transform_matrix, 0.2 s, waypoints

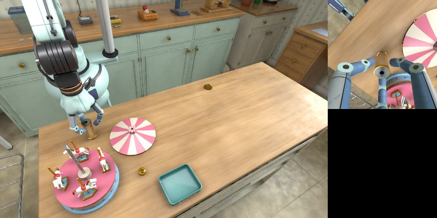R 386 5 75, 1 -1 -100, 94 35 0, 39, tips 0 -28 146, 23 13 146, -24 14 147. Base. Camera 842 59 548, -62 33 -71, 45 89 3
matrix: -0.346 0.938 0.006 0.386 0.938 0.346 -0.007 0.005 -0.008 0.003 -1.000 0.075; gripper: 0.039; thumb: 0.000 -0.028 0.146; index: 0.023 0.013 0.146; middle: -0.024 0.014 0.147
base: 0.000 0.000 0.000

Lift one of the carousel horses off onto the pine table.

gripper: 0.045; thumb: 0.000 -0.030 0.146; index: 0.027 0.015 0.146; middle: -0.027 0.015 0.147
